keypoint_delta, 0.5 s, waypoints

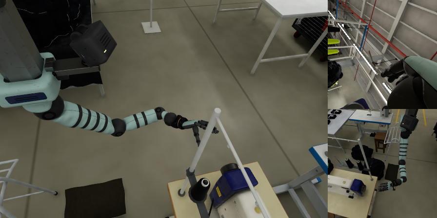R 259 858 492, 48 10 -87, 54 -82 21, 96, tips 15 -12 123, 26 105 124, 5 106 125, -16 106 122, -40 102 103. Base. Camera 1839, 4 79 61, 100 -5 0

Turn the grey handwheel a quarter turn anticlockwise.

R499500502500501499500501499r500500500 B499448500
